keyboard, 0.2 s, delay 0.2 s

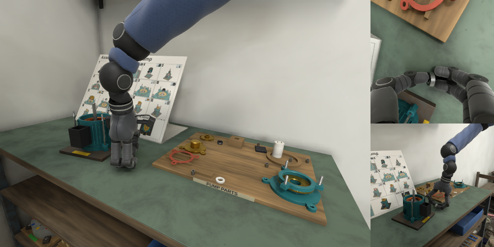R -159 293 523, 1 96 26, -5 26 -96, 11, tips 0 -19 157, 15 14 160, -15 14 159. Base. Camera 303, 1 30 95, 100 -4 0

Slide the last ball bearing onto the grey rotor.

> r1 k1 z35 thumb 0 -1 0 index 0 3 0 middle 0 3 0
